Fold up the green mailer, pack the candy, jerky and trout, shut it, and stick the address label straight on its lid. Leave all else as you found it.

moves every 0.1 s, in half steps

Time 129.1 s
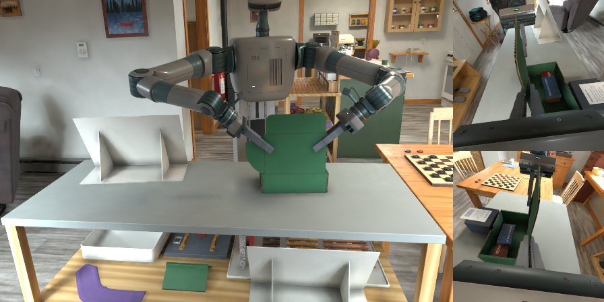C519 R534606554577564495493500400002e416550610 L569605552424564506508500600009e663558623

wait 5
L504498500
hold
hold
R501498503500502500540
R501498503500502500540
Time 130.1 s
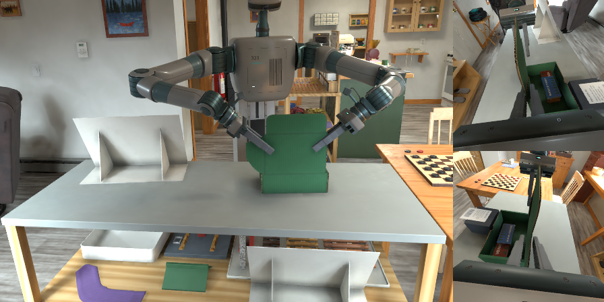C519 R534606554577564495493500400038e416550610 L570605552423564506508500600009e663558623

R501498503500500500525
hold
R496498502
R478498510
R455498518
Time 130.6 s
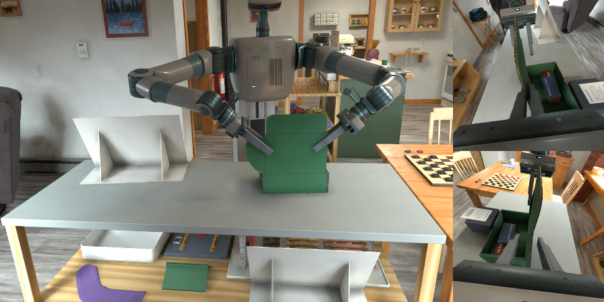C519 R532606554576564495493500400048e415550610 L570605552423564506507500600009e663558623

R433498521
R420500523
R417502529
R424504540
R456502558
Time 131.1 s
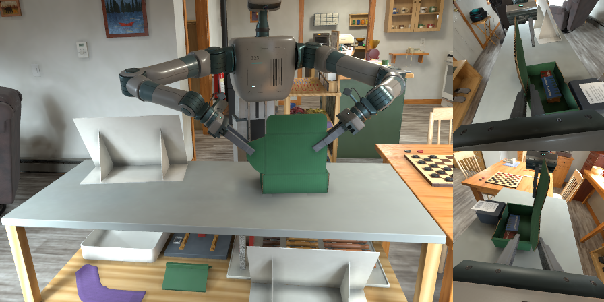C519 R517607559577564494493500400048e405550621 L570605552423564506507500600009e663558623

R491504573
R527506578e488492514
R553506572
R576506553
R589506530
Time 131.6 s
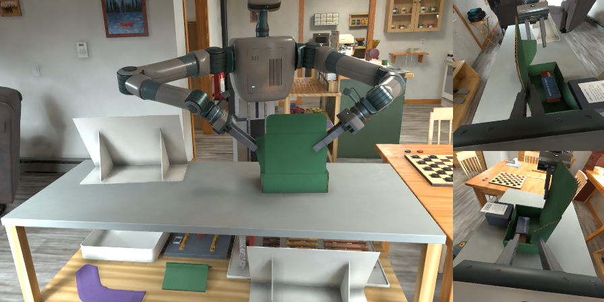C519 R523608572576564494492500400048e402549625 L570605552424564507509500600009e662559622

R591504499
R587500473
R568498454
R550498445
R529498457
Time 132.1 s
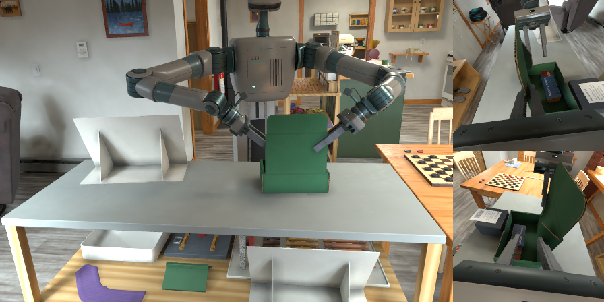C519 R537609567576564495493501400048e413550613 L570605552423564506508500600009e663558623

hold
hold
R501496503
R488494525e488488509
R472488549e468486528
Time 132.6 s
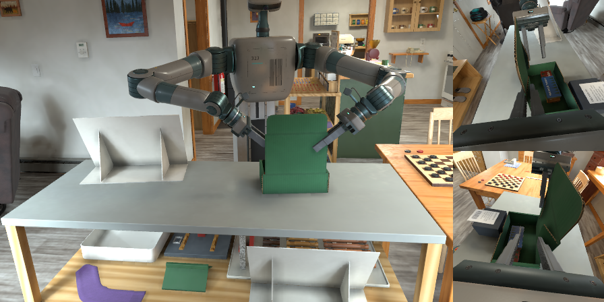C519 R538609565576564495493501400048e414551611 L570605552423564506507500600009e663558623

R444472562e442478552
R419456565499500502500
R411438543502500508500
R414424518507498516500
R430414485513498526500
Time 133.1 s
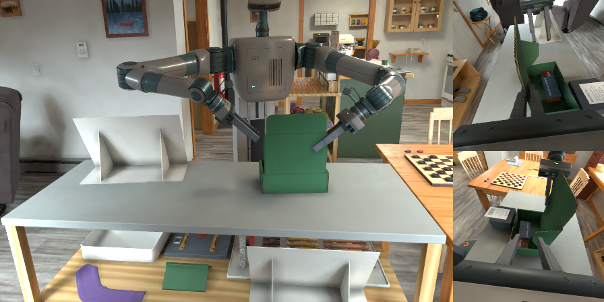C519 R522598574573568496493502400048e402544623 L570605552424564506507500600009e663558623

R445410459517496535500
R461412439518496540500
R474418425519496543500
R491430407520496541500e611426402
R508442397520494541500
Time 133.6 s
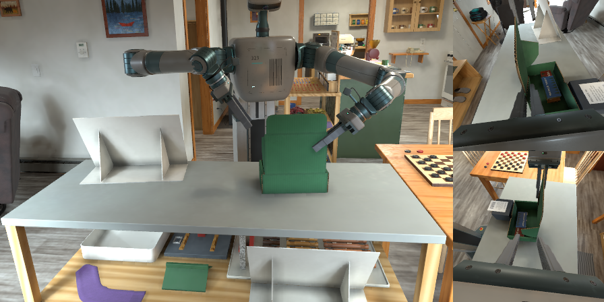C519 R515582559553585507493513401048e413531612 L570605552424564506507500600009e663558623

R529454392518494540500
R549466401518492540500
R576478428517492542500
R597492454515490543503
R616502479514490545500
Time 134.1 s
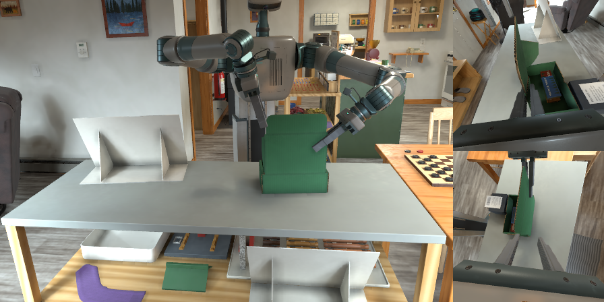C519 R527578542526594522494525403051e448520592 L570605552424564506507500600009e663558623

R621506493512490544506
R610508512515490538500
R592510532520490530512
R560520553527494518500
R534530570534496508500
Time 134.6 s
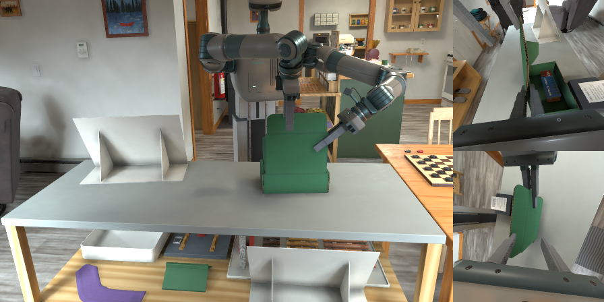C519 R546580546503593537494537407067e486519586 L570605552424564506508500600009e663558623

R515546575538498501500
R508560571538500498500
R506572559532502497500
R505576544524502498487
R504568530508500498500e499546497
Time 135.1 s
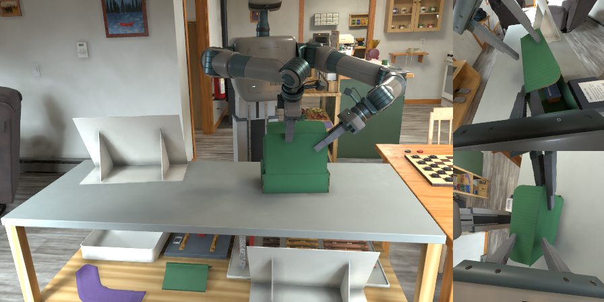C519 R548592558504582558494558419057e490531584 L571605552423564506508500600009e663558623

R502556517494500499500e485518498
R500538509488500500500
L496496500500498500521
hold
hold
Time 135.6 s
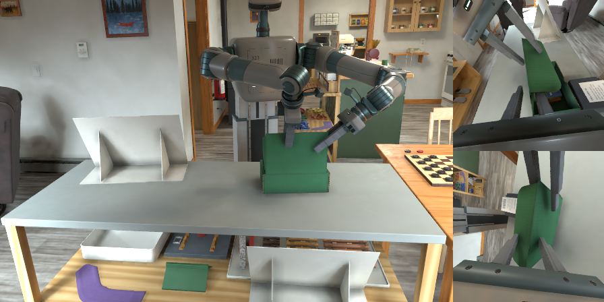C519 R548598559503584554495555416056e487533584 L570606552423564506508501600030e663559623

hold
L500496504501498498519
L514496508
L535496515500498500517
L564494521
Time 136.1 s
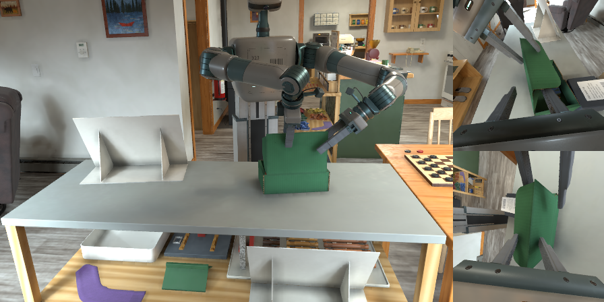C519 R548598559504584554495554416056e487533584 L574605553423564505507500600066e665558624

L587494525
L601490516e544490532
L603486508
L591486501
L571488501
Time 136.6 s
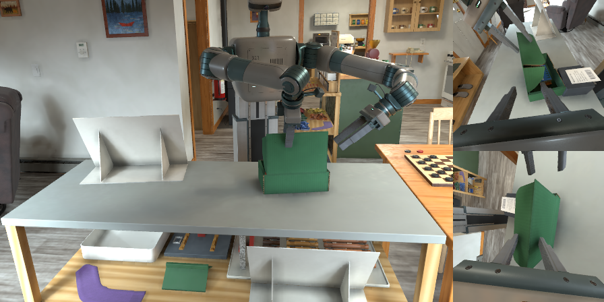C519 R548598559503584554495554416056e487533584 L593603555423564505506501600066e675557632

L543492501
hold
hold
hold
L499498502
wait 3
L496498500
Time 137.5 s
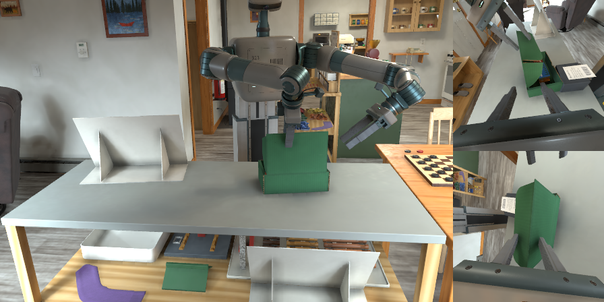C519 R548598559503584554495554416056e487533584 L598603555423564505507500600066e676556633

hold
hold
hold
hold
L495510518500498491494
L491522536500496479484
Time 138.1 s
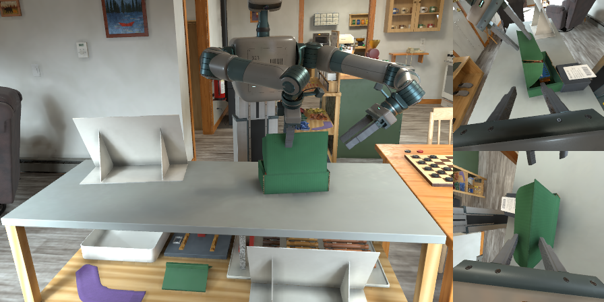C519 R548598559503584554495554416056e487533584 L597603555424565505506500600061e676556633

L487536555499494469500
L486544565498492462490
L482552572499492458500
L479554573499490458496e510462503
L469562570499492465500
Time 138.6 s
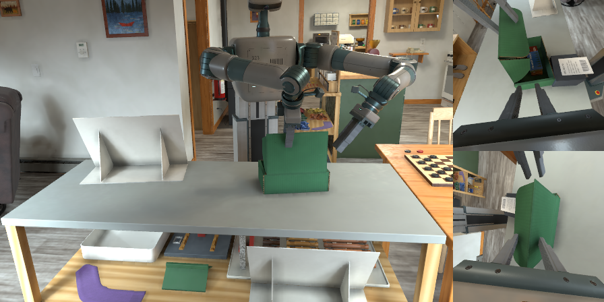C519 R548598559503584554495554416056e487533584 L594613568443582501501500600036e681550637

L460566562499494474500
L456566549
L457562535
L469552522
R498504503497500501493 L480542511
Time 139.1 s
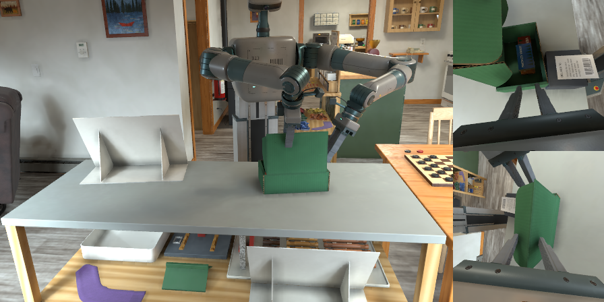C519 R548598559503584554495554416056e487533584 L587625577453588499498500600036e680552635

R500506509488496500500 L493526505
R502510517477490501496
R501514526465488501500
R501516531459488500497 L499508502
R502520533454492499500
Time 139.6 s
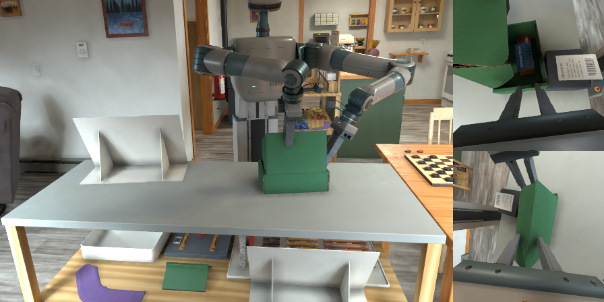C519 R548599562500592540499540408047e479528585 L585628578452588499498500600035e679553635

R499526534454496499500
R500530537453498498500
R499532538452500500500
R499536538452500500500
R498536536450500499500
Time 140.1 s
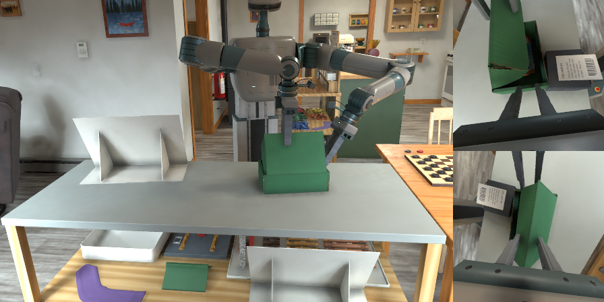C519 R549603570499599511501511401047e469520587 L585628578452588499498500600035e679554635

R498542536451500497500
R499542534451500497500
R497546533453500498497e522492498
R498550531453498498500
R498552529456498500500
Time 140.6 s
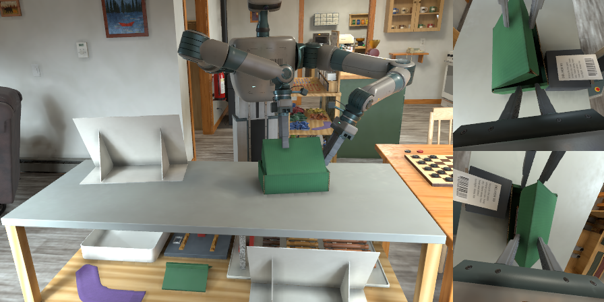C519 R548612578500596472501472404047e470517587 L585628577452588499498500600035e679554635

R499552527459498500500
R499550522466500499500
R499544518475500500500
R500530512485500498500
R499518506
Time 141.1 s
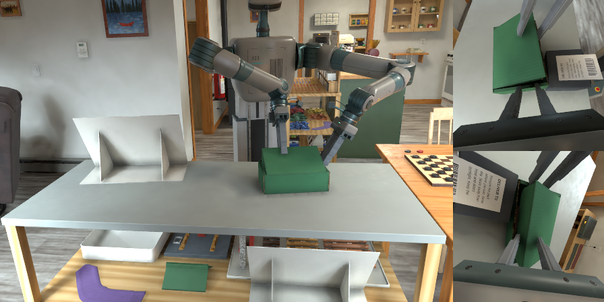C519 R548621582501588452502452412046e479524585 L585628577452588499498500600035e679554635

hold
hold
hold
R500502504513500501505
R502502508525500500513
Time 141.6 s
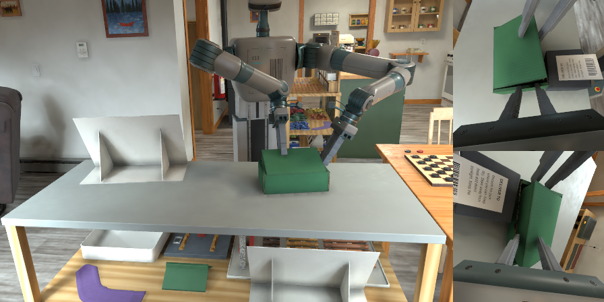C519 R548623583501588453502453412059e479525585 L585628577452588499498500600036e679554635

R502502513536500502500e475486504
R502502517541500500510e472486505
R501504523544500500500
R500508525544502500505
R500516528544500500500
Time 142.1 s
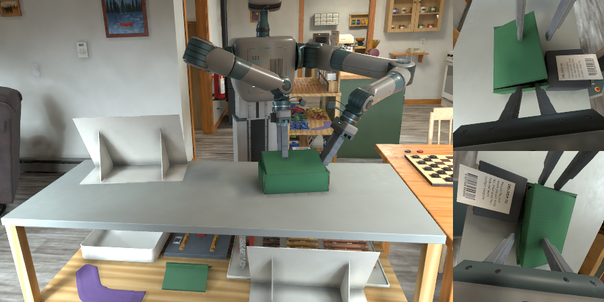C519 R549624587500598480501480402074e473523586 L585628577452588499498500600036e679554635

R499522527544500500500
R500524521539500499500
R500522516535500499500 L501506503
R500516509523500499500 L505494503
R499506506513500498489 L513480501
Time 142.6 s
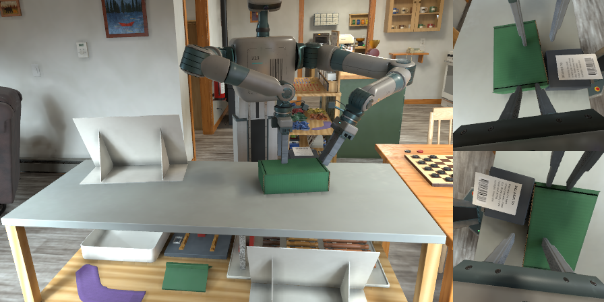C519 R549628589500600504501504400070e470529585 L586628578452588499498500600036e679553635

R499492506 L523454499
R499472506502500501476 L531432499e518462513
R498446503 L524426502
R497430498499500497496 L514434503501500498500
R485442478499500486500 L505454503
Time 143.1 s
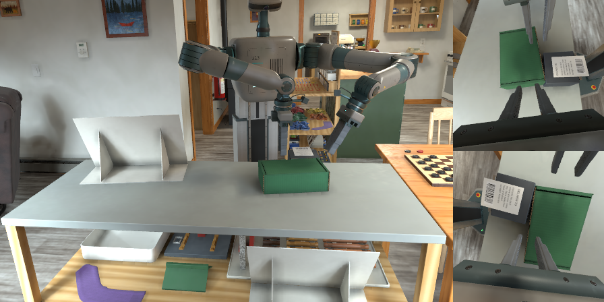C519 R549620590501600505501505400036e469526586 L591616577453588499498500600036e682547638

R474466457498500471496e403502521
R461486443497502461500
R458494437496502454495
R457496434496502454500
R459498435496502454496
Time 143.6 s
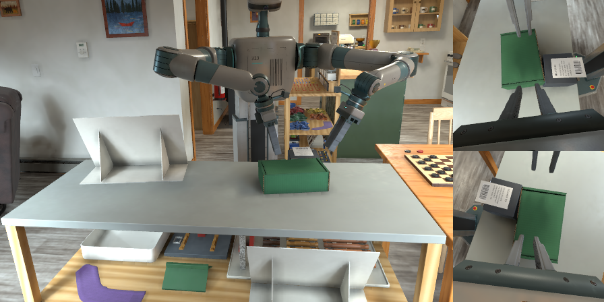C519 R543617579525597504502503400027e445530592 L591614577453588499498500600036e683545638

R459498435496502454500
R461498436496502454497
R463496440496502459500
R469498450497500466500
R479498468497500477500
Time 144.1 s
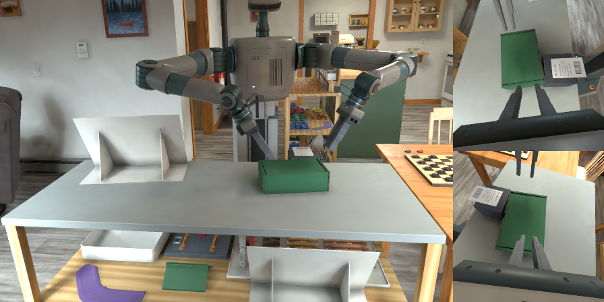C519 R534617565554584502502501400020e425541602 L591614577453588499498500600036e683545638

hold
hold
hold
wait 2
L499498502
hold
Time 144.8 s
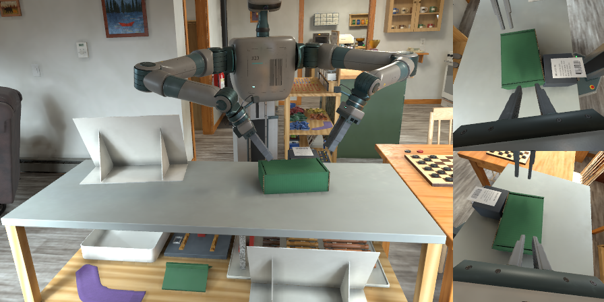C519 R534617564557582501502500400020e422544604 L591614577453588499498500600036e682545638

R500498500 L500498500 B499500500
R499498497 L500498496 B498501500
R499498493 L498498492 B496501500
R499498490 L497498489 B494502500
R497498485 L497498485 B493502500
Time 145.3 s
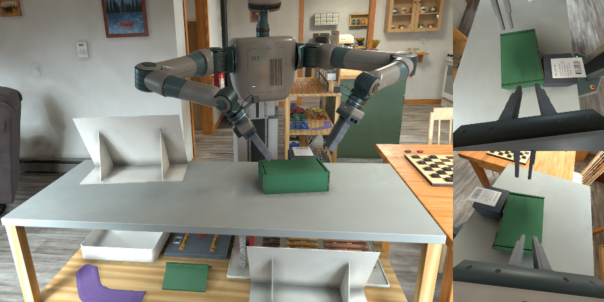C519 R534617564557582501502500400020e423544606 L590614577453588499498500600036e682546638

R498498480 L498498480 B492503500
R498498476 L498498476 B490503500
R495498472 L497498473 B488503500
R495498472 L495498472 B487503500
R493498468e515500490 L495498469 B487504500
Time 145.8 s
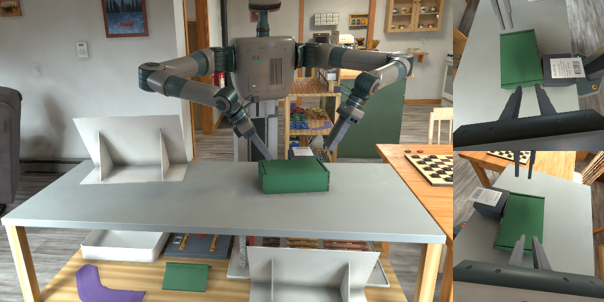C519 R534617565557582501502500400020e425545611 L591614578453588500498500600036e680546641

R495498465 L495498465 B486504500
R495498460 L495500460 B485504500
R495498460 L495500460 B485505500
R495498460 L494498462 B485505500
R495498460 L495498460 B484505500
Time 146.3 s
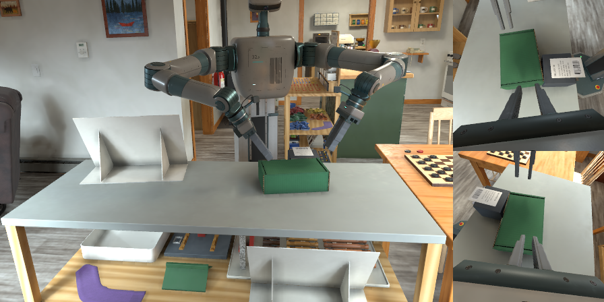C519 R534617565557582501502500400020e430545617 L591615578453588500498499600036e676547645

R495498460 L495498460 B484504500
R495496460 L493496459e466500474 B485504500
R495496460 L493496459e465500473 B485504500
R495498460 L495498460e465498473 B486505500
R496498463 L495498465 B486504500
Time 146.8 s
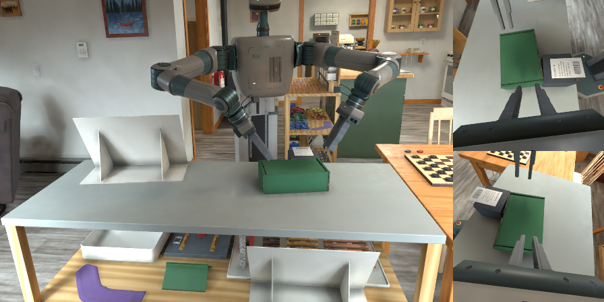C519 R534617565557582501502500400020e435546623 L591614578453588500498500600036e671547648

R497498466 L496498468 B487504500
R495498469 L496498470 B488503500
R494498474 L495498472 B490503500
R498498476 L496500475 B491503500
R496500479 L497498477 B492503500
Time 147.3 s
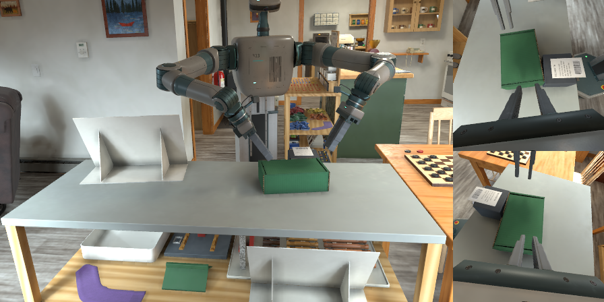C519 R534617564557582501502500400020e439547627 L591614577453588500498500600036e666547651

R498498483 L498498483 B494502500
R498498487 L500498488 B495501500
L499498493
R499498497 B498500500
L498498499
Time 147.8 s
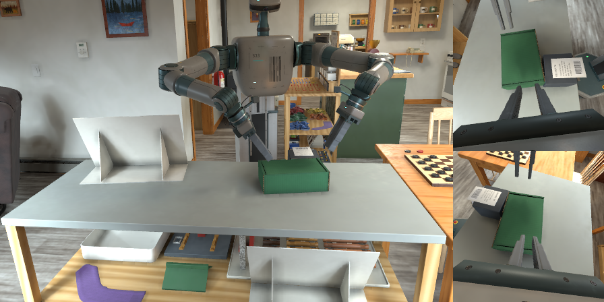C519 R533617564557582501502500400020e441548629 L590614577453588499498500600036e664547652

hold
hold
hold
R506496510498500503500 L499498502
R512494523494502506508 L496498500
R529490551489506512500 L490498497499500502500
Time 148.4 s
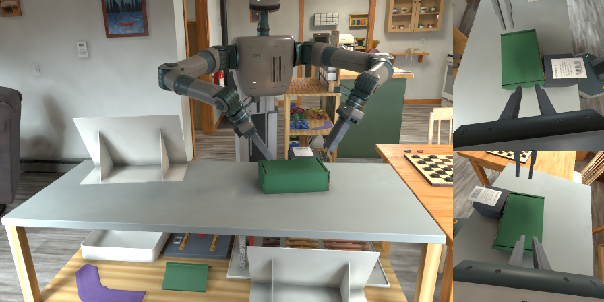C519 R534616565556583500501499400027e441547629 L590614577453588499498500600036e664547652

R541486577483508518506 L485500494500500504496
R555482598477510524500 L478500490
R560480608475512527507 L474502485500500504496
R563480612475512527500 L470502480499500506500
R563480612475512527506 L465502480499500506500
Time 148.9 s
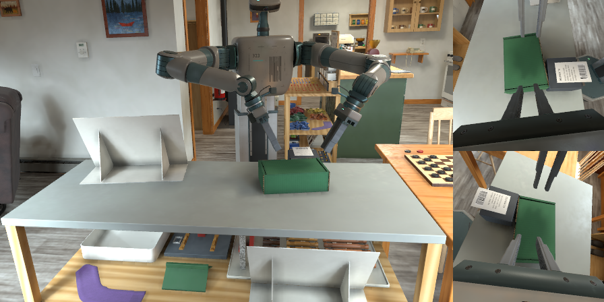C519 R545614583541590483496484401040e441534629 L586615574450587500498500600029e659549650

R563480612475512527500 L465502477499500506500
R564480610475514527506 L464502479499500506495
R564480610475514527500e636456460 L464504479501498507500
R564482610474514529504 L464502479501498507500
R565488608474512529500 L465502480498500508500
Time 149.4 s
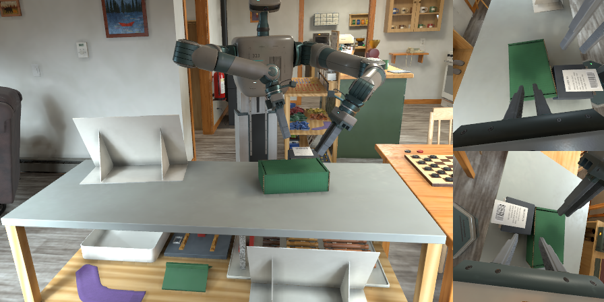C519 R557610606521591464492465407056e463524622 L578616569446584500498499600024e652552646

R568496608472512528500 L467500481499500506496
R571508605473512526500 L472502484499500506500
R572518601474512525500e720508506 L476500486
R562522589478510522500 L482500492
R550518570481508517500 L487498495
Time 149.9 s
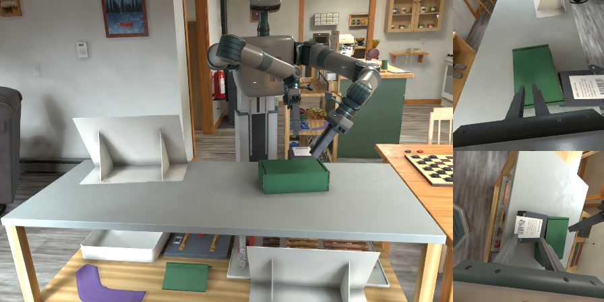C519 R571612625502586448492449415056e506522620 L573617565443582500499499600020e645554644

R530510545
R514504524
hold
hold
L498498503499500502500
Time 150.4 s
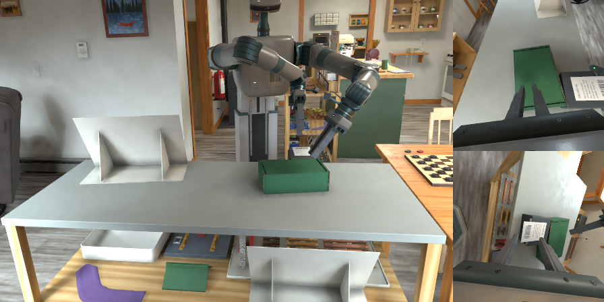C519 R576614632496582443493443418056e519524622 L572617565443582499498500600020e644554643

R499500502499500502500
hold
hold
hold
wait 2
R495498501
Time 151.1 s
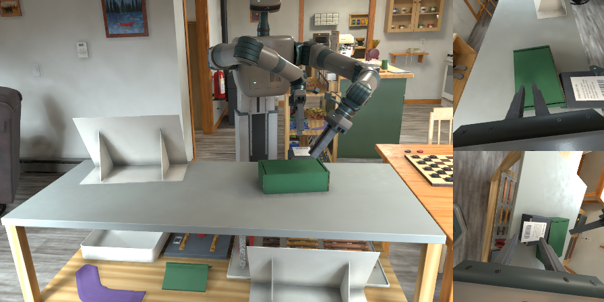C519 R576614632495582442494442419056e519524623 L572617565442582499498500600020e645554644

hold
L496498502
hold
hold
hold
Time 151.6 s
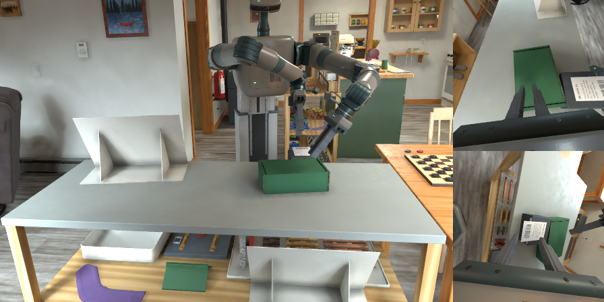C519 R575614632495582442494442419056e519524623 L572617565442582499498500600020e645554644

R499516490
R499536477 L497498501500502500500
R498556462500502500500
R499566453
R498566455501502498500
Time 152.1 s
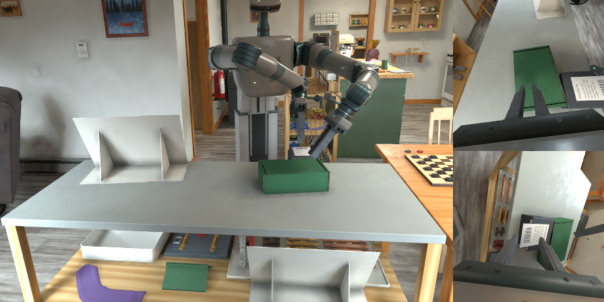C519 R576623625494582443493442419056e517530621 L571617565442582500499500600020e644555643

R499558461501502498496
R498530471
R499502481498500499490
R498480492e494480499
R499472497500500500469
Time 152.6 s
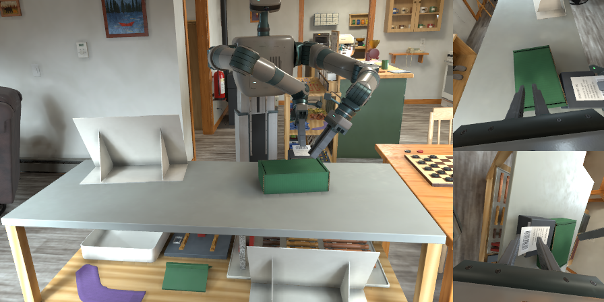C519 R576627621494582443492443418030e515534621 L571617565442582500499500600020e644554643

R498478503500500500500
R499490502
R499496506
L498496503
hold
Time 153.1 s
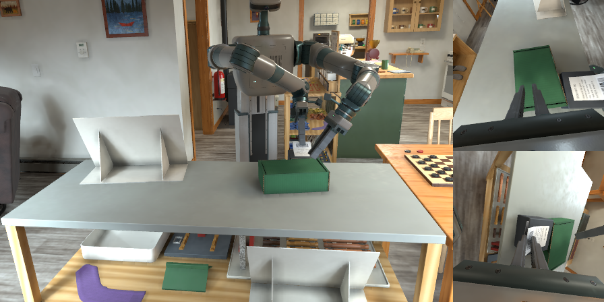C519 R576625621494582443492443419012e515531621 L571617565442582500499500600020e644554643

R499498506500500500494
R498498503500500500494
hold
hold
hold
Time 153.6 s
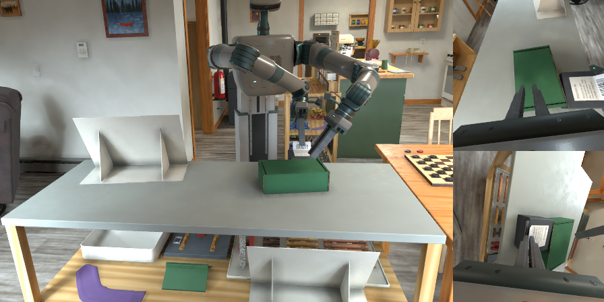C519 R575625621494582443492442419003e516531621 L571617565442582500499500600020e644554643

hold
hold
hold
hold
hold
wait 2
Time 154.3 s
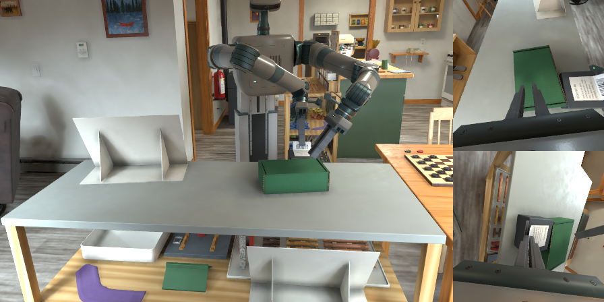C519 R575625621494582442492442419003e516531621 L571617565442582500499500600020e644554643

hold
hold
hold
hold
hold
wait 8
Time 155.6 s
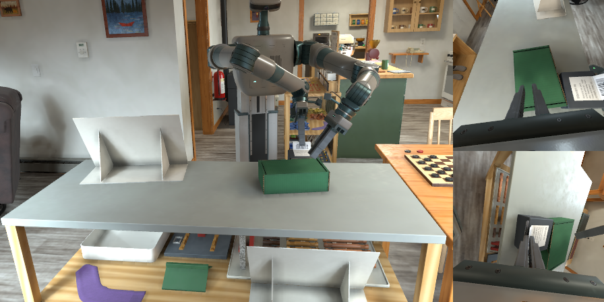C519 R575625621494582443492442419003e516531621 L571617565442582500499500600020e644554643

hold
hold
hold
hold
hold
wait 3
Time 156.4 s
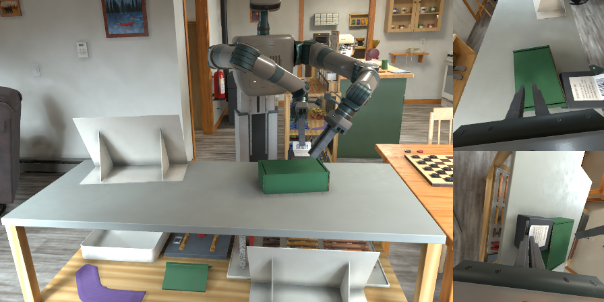C519 R575625621494582443492442419003e516531621 L571617565442582500499500600020e644554643

hold
hold
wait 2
R500498504501500498495
hold
hold
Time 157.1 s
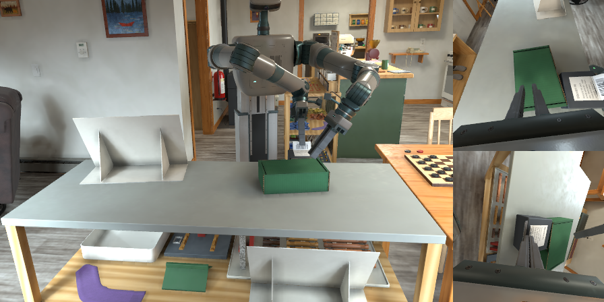C519 R575625620494581442492442419000e515531621 L571617565442582500499500600020e644554643

R501500510
R501484507
R501466503
R499450495
R496444484
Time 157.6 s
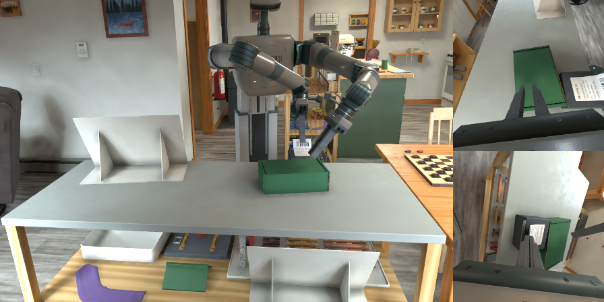C519 R576620621495582443492442419000e514528621 L571617565442582500499500600020e644554643

R494444474
R494444471
R493434475
R487426479500498500500
R473436455499496502500
